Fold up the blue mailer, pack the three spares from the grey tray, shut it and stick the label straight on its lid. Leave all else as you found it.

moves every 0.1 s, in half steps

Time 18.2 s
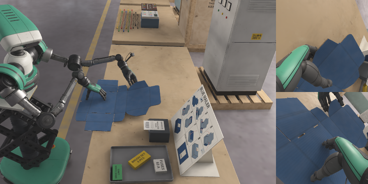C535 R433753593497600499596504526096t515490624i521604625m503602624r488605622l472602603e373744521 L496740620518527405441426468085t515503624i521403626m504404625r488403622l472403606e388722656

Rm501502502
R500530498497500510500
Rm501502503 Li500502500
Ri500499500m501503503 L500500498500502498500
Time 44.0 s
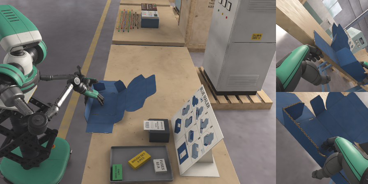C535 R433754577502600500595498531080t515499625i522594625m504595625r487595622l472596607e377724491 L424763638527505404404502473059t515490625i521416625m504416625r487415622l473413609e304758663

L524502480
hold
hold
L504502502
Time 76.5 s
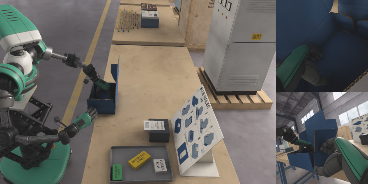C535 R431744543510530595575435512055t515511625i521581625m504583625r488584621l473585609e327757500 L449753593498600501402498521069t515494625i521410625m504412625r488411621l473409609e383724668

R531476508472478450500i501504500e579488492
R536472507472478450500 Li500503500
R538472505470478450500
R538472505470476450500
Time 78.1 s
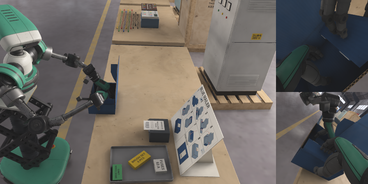C535 R446740559500595530499470595056t515512625i521583625m504582625r488582621l473584609e376731498 L449753593498600501402498521068t515494625i521413625m504411625r488411621l473409609e383724668

R506528506470500500500r500495500l500496500
R506530504476500500500t500505500 Li500500501m500482501
R506530502480500503500i500499500 Li500499501
R506528500484500501500t500504500i500496500m500495500r500497500l500496500
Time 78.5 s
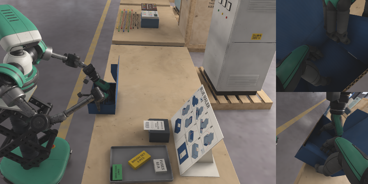C535 R446745560500599513499487599046t515519624i521580625m504581625r488578621l473580609e378729499 L449753593498600501402498521068t515494625i521413625m504411625r488411621l473409609e383724668

R506524498488500501500r500496500l500496500 Li500499500
R506522498492500501500t500504499i500496500m500495500r500499500l500496500
R506520496494500502500t500504500i500496500m500496500r500499500l500496500 Li501498500m499488502
R506518496494500502500t500503500i500496500m500496500l500496500 Li501497500m499491502
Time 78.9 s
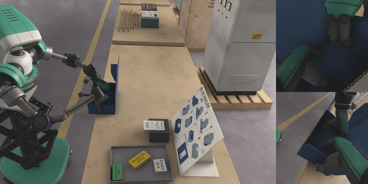C535 R446749559500600504499496600038t515523624i521576625m504576625r488576621l473575609e379729500 L449753593498600501402498521071t515494625i521414626m504404625r488411621l473409609e383725668

R506518496494500500500t500503500 Lm499493502
R506516496494500500500t500503499i500496499m500496500l500497500 Lm500495502
R505512492t500503499l500497500 Lm500497502
R505506488t500503500i500497500m500497500 Li499501500m500498502
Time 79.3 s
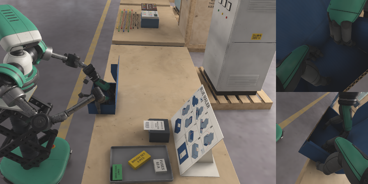C535 R446751558500600500499500600031t516527623i521573625m504573625r488575621l472572609e379729499 L449753592499600501402499521072t515494625i522411626m504404625r488411621l473409609e383725668

R505504486t500503500i500497500m500497500r500499500 Lm500499502
R505504486t500504500i500496500l500499500 Lm500501503
R505502486t500504499i500494499m500495499 Lm500502503
R505498488t500504499r500499500 Lm500503503
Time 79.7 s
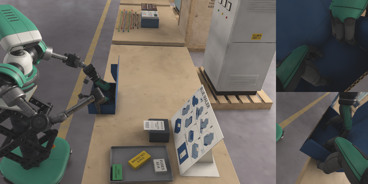C535 R446751557500600500499500600028t516530623i521574625m504574626r488574621l472570609e378729498 L449753592499600501402499521071t515494625i521412626m504405625r488411621l473409609e383724668

R505494490t500505499i500491499m500493499l500498500 Lm500504502
R505492490t500505498m500492498 Lm499505502
Rt500506498i500490498m500491498r500498500 Lm499506502
R505496492t501507498i500489498m500491498 Lm499506502
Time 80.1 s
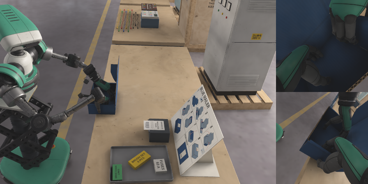C535 R446750556500600500499500600023t516535622i521573626m504574626r488574621l472569609e378728498 L450753592499600501402499521070t515494625i521412626m505406625r488411621l473409609e383724668

Ri500488497m500490497r500498500 Lm499507502
Rt501507498r500498500 Lm499508502
Rt501509497i499487497m501489497 Li501500499m499509502
Rt501510497i499487497r500497499 Lm499510502
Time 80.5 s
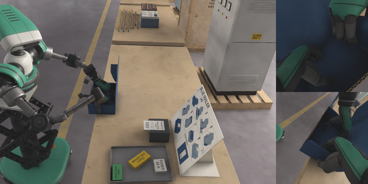C535 R446750556500600500499500600022t516536622i521572625m504573626r488573622l472569609e378728498 L450753592499600500402499521070t515494625i521412626m504407625r488411621l473409609e383724668

Rt501511496i499486497 Lm499511502
R505496490t501512496m500489497l500498500 Li500499500m499512502
R505494490t501513496i500485497m500489497r500498500 Lm499512502
R505492490t501513495i500485496m500489497r500498500 Lm499513502
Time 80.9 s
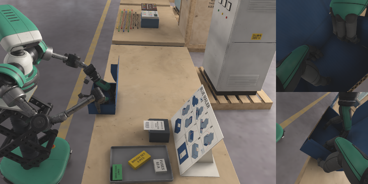C535 R446750555500600500499500600016t516538621i521570625m504570626r488571621l472568609e378728498 L450753592499600501402499522070t515494625i521411625m504408625r488411621l473409609e383724668

R505490492t501514495i499485496m500489497r500498500l500498500
R505488492t501514494i499484496m500489497r500497500 Lm499514502
Rt501514494i499485496m500489497l501498500 Lm499514501
Rt502515494i500485496m500490497r500498500l501497500 Lm499514501
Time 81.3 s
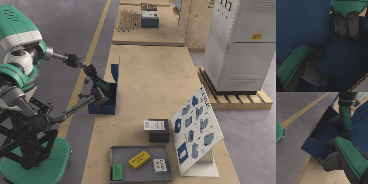C535 R446750554499600500499500600005t516544620i521563625m504564625r488568621l472566609e378728498 L450753592499600501402499522070t515494625i521411625m504409625r488411621l473409609e383724668

R502492502t501515494i499486496m500491497r500497500l500499500 Lm500514501
R504494504t502516492i499485495m501490496l500499500 Lm500514501
R504496506t502518491i499484494m501489496r500497500l500499500
R504496506t502519491r500497499
Ri500485495l500499500
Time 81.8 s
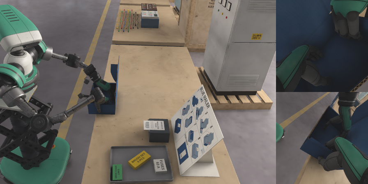C535 R446750554500600500499500600004t516543621i521562625m504563625r488565621l473564609e378728498 L450753592499600501402499521069t515494625i521411625m503410625r488411621l473409609e383724668

Rt502520490r500497500l500499500
Rr500499500 Lm500514501
hold
Rr500498499l500499500
R504498504 Lm501515501
R502504506500502500500
R502510506500504500500
R502516506500504500500
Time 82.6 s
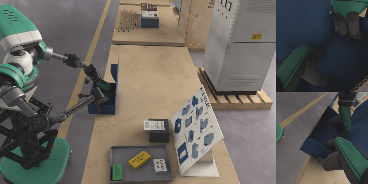C535 R446750555500600500500500600004t516542621i522561625m505562625r488563621l473563609e378728498 L450753592499600501402499521068t515494625i521411625m504412625r488411621l473409609e383724668

R502520506500504502500
R502522506500504502500
Rt502521490m500492497l500498500
Rt503522490i499486495m500491497 Lm500510501
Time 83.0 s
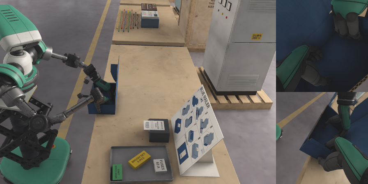C535 R446750555501600500503500600004t516542621i521560625m505561625r488563620l473563609e377729498 L450753592499600501402498521067t515494625i521411625m504415625r488411621l473409609e383724668

Lm500509501
Lm500508502
Lm500507502
Rt502518492i499489496m500493497
R504518504500498502500t501507498i499496499m500497499r500499500l500499500 Lm500506502
R504514506500496502500t500499500i500501500m500501500r500501500l500501500
R504508506498496502500t500499500i500501500r500502500l500502500 Lm500505502
R504500504498496502500t500502499i501500500r500501500l500501500 Lm500504502
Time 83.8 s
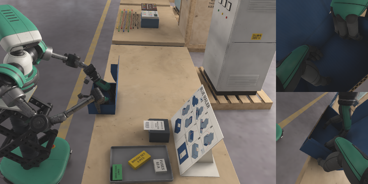C535 R446751555500600500500500600008t516538622i521561625m504561625r488563620l473563609e378729498 L450753592498600501402498521067t515494625i521411625m504415625r488411621l473409609e383724668

R504470504t500502499i500501500m500501500r500501500l500501500
R504440502t500500499i500502500m500503500r500502500l500502500 Lm499502502
R504422500t500493500i500507500m500507500r500507501l500508500
R502424498t499489501r500506501 Li500501501m499501503
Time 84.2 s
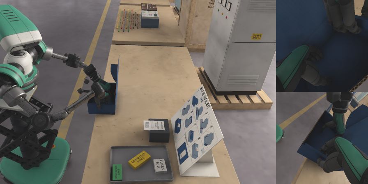C535 R446740555500600500499500600013t516536622i522563625m504565625r487566621l473566610e381725499 L450753592498600501402498521067t515494625i521411625m504415625r488411621l473409609e383724668

R503448486t499488502i500505500r500503501
R504478472t499493502 Lm499500503
R504506474t500497501
R503524486 Li500502500m499499502
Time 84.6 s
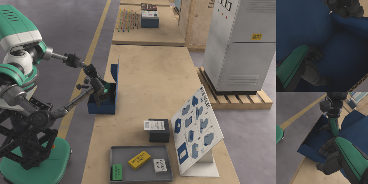C535 R446733551500600500499500600028t515525624i522568625m504569625r488569622l473572609e382722497 L450753592498600501402498521067t515494625i521411626m504414625r488411621l473409609e383724668

R502528496
R504530496i499501501 Li500502500m500498502
R504538494 Lm500498502
R505546492i499502502l500499500
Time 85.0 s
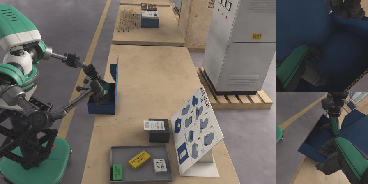C535 R446735551501600502499498600027t515525624i521567624m504568625r488569622l473572609e381723497 L449753592498600501402498521068t515494625i521411626m504412625r488411621l473409609e383724668

R505546492496500504500i500503502
Li500503500
Ri500504502m500502501
hold
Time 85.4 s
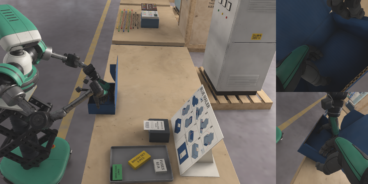C535 R446735551501600503499497600027t515525624i521567624m504568624r488569622l473571609e381723497 L449753592498600501402498521068t515494625i521411625m504412625r488411621l473409609e383724668

Ri500505502m500502502 Li500503500
Rm500502502
R507542492t500497500i500508503m500505502r500503500l499503500 Li500503500m499500503
R505520490i501509503m500506502
R505492488i501510502m500507502
R505474488500506506500t500497500i501510501m500507501r500503500l500503500
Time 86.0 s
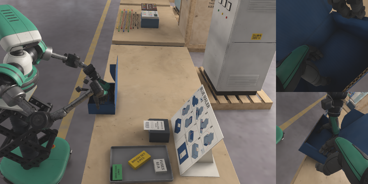C535 R446734549499600502499498600036t515523624i521574627m504574626r487572622l472574609e381723496 L449753592498600501402498521066t515494625i521414625m504413625r488411621l473409609e383725668

R505460484510514507500t500499500i500503500m500502500r500501500l500501500e499484486 Lm499497503
R506468476521524512500t500496500i500500499m500502499r500504500l500504500 Li500498500
R510482471531532516500t500498500i500497499m500498499r500502500l500502500 Lm499496502
R512494469537536521500t500494500i500501499m500502499r500505500l500505500 Li500498500m499496502
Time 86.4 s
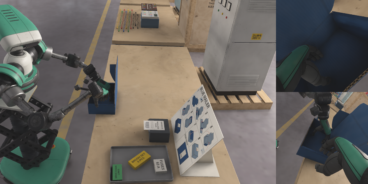C535 R446728546494599513512488598041t515520624i521577626m504576626r487575622l472576610e379722493 L449753592498600501402498521066t515494625i521414625m504413625r488411621l473409609e383724668

R512494467537538521500t500498500i500500499m500500499r500502500l500502500 Li500498500m499496502
R510494467537538521500t500494501i500504500m500505500r500505500l500505500 Lm500495502
R510494469537538521500t500498500i500501500m500501500r500502500l500502500 Li500497500
R510494469537538521500t501494500i500505500m500505500r500505500l500506500
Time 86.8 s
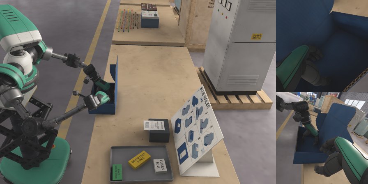C535 R448725540487588546546464582049t514515625i521579626m504579625r487579622l472581610e371728489 L449753592498600501402498521067t515494625i521413625m504412625r488411621l473409609e383724668

R510494469535538521500t501499500i500501500m500501500r500501500l500501500 Li500497500m500495503
R510496471535536521500t500494500i500506500m500506500r500506500l500504500
R512496473536534523500t500499500i500502500m500502500r500502500l500501500
R522496480534532529500t500494500i500506500m500506500r500506500l500505500 Li500497500
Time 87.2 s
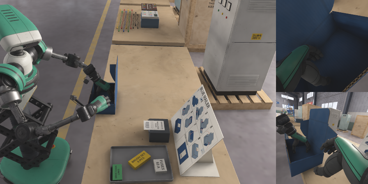C535 R449722534491571570571455555058t515511625i521583626m504583625r487584622l472585610e363735486 L449753592498600501402498521067t515494625i521412625m504412625r488411621l473409609e383724668

R531494488532528534500t500498500i500502500m500501500r500501500l500502500 Lm499494503
R540494497529524540500t500494500i500506500m500506500r500505500l500505499
R546494499527520544500t500498500i500502500m500502500r500502500l500502500
R546492501527518546500t500494500i500505500m500506500r500506500l500505498
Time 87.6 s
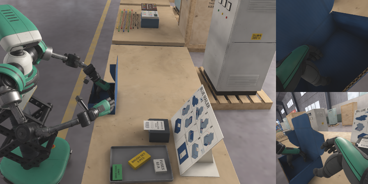C535 R456720533487551585590469532067t515506625i521588626m504588625r487588622l472590609e364735488 L449753592498600501402498521068t515494625i521411625m504412625r488411621l473409609e383724668

R546492501529518544500t500498500i500502500m500502500r500503500l500502499 Lm500493503
R546494503529520544500t500495500i500505500m500505500r500505500l500505498
R544494503527518544500l500502499
R532496500516512529500l500502499
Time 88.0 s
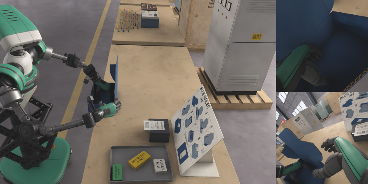C535 R464716534486527595599496515075t515502625i522592626m504592625r487593622l472594607e368734490 L449753592498600501402498521068t515494625i521410625m504413625r488411621l473409609e383724668

hold
Rl500501500 Li500501500m499492503
R504504500500500500500
R504504504 Lm499491503
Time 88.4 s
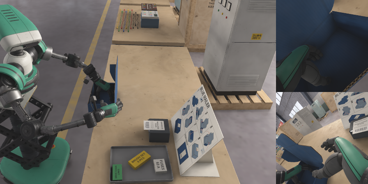C535 R466716534487524596599500513077t515501625i522593626m504593625r487593622l472596607e369733491 L449753592498600501402498521068t515494625i521410625m504413625r488411621l473409609e383724668

R500504528500498500500
R492504552500494500500
R471504544e478516494 Li500501501
R448504520
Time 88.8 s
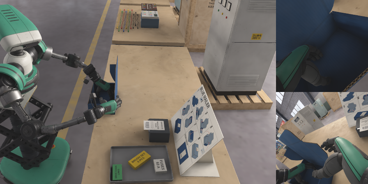C535 R464716541484524596599500516077t515501625i522593626m504593625r487593622l472595607e367735491 L449753592498600501402498521068t515494625i521411625m504413625r488411621l473409609e383724668

R435504507500502502500 Li500502500m500490502
R433502509500506502500
R442502520500512500500i499499500
R450502530500516500500 Lm500489502
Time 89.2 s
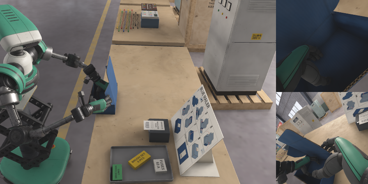C535 R450716543488525596599501512079t515501625i521594625m504595625r487595622l472595607e353741485 L449753592498600501402498521068t515494625i521411625m504413625r488411621l473409609e383724668

R465502542500518500500m501497500
R480500549500518500500 Li500502500
R494502554502516500500i501496500m501497500 Li500503500
R504502554502514500500 Lm499489503
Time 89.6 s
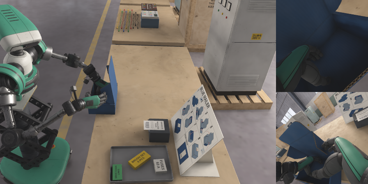C535 R443716552504525597600500496079t515501625i520595625m504593625r487594622l472595607e344743484 L449753592498600501402498521068t515494625i521411625m504412625r488411621l473409609e383724668

R512502553500508500500i501496500m500499500
R517502543500504500500r500499500l500499500 Lm499488503
R517504509
R514506467500498502500t500501500i501497501m500499500r500498500l500499501
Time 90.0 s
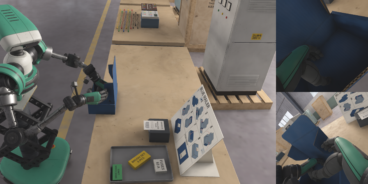C535 R445716559508524597600500491076t515501625i521592625m504592625r487593622l473594607e346744486 L449753592498600501402498521067t515494625i521413625m504412625r488411621l473409609e383724668

R511504431500494502500i500499501r500499500l500498501
R508504412500494500500i500499500m500498500r500498500l500498501
R500504416500492500500t500502500i500498500m500499500 Li500499500
R489502429498488500500t500508501i500495500m500498500r500497500l500499500
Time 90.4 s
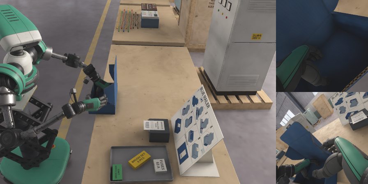C535 R445716543504524597600500495074t515502625i521590625m504591625r487591622l473592608e343742482 L449753592498600501402498521067t515494625i521413625m504412625r488411621l473409609e383724668

R463502463498480502500t500501500i500499500r500499500 Li500498500m500488502
R438502497500472502500t500502500i500499500r500498500
R451504510500478502500t501511500i500494500m500496500
Rt500501500i499500500m500499500l499503499
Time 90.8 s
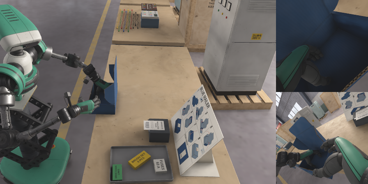C535 R434716539490524596599500511066t515507625i521587626m504589625r487589622l474587610e339742480 L449753592498600501402498521068t515494625i521412625m504411625r488411621l473409609e383724668

R504504502500498500500t500507500i500496500m500497500
Rt500494499i500504500m500501500
R506502500t500496499
hold
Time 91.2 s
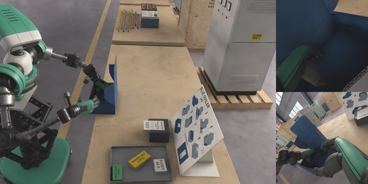C535 R433716539489524596599500511065t515507624i521587626m504588625r487589622l474588609e339742480 L449753592498600501402498521068t515494625i521412625m504411625r488411621l473409609e383724668

hold
R505510514478492492500t500502500r500497500l499500500 L502496506501508510500
R502516530457484485500t500508500i500497500m500498500r500495500l499498500 L499460510499516508500
R499516536447480480500t500503500i500499500r500498500l499501500 L499426510498520502500m499494501e511466517
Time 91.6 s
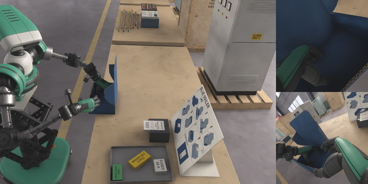C535 R434718542485539591598497517065t515508624i521588626m504588625r487587622l473586610e342739478 L449750593496600501404496526073t515494625i521411625m504401627r488411621l473409609e383723669

R493514536445480480500t500504500i500496500m500495500r500495500l499500499 L487410511498520498500t500498500i500503500m500497498r500503500l500503501
R491514535445480480500i500496500m500495500 L469412516498522496500t500496500i500506500m500505498r500505500l500505501
R491516539447480478500t500504500m500495500r500495500l500499499 L452428525496526496500t500493500i500508500m500507498r500508500l500507500
R493518544447480478500i500496500m500495500r500497500l500497500 L435460537498528498500t500490500m500511500r500510500l500509500
